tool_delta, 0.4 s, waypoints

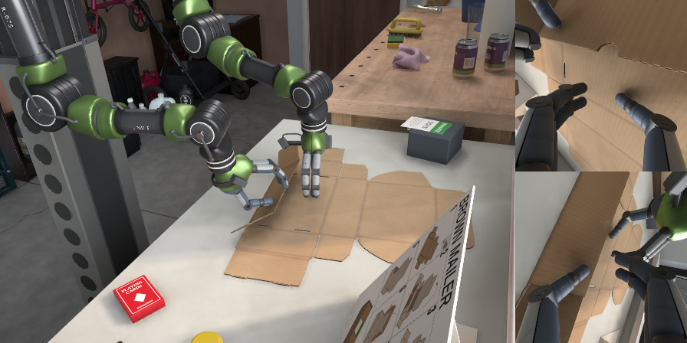R -8 539 862, 71 64 30, 60 -77 24, 36, tips 0 -25 144, 12 28 147, -12 28 147. L 84 573 910, -10 84 -53, 19 54 82, 40, tips 0 29 145, 12 -28 146, -12 -28 146. Base. Camera 607, -4 49 87, 100 8 0

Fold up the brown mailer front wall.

R483486504500498499536t500464501i500499499m500499500 L505509509499502499526t500526502i500500500m500500500 B500500500
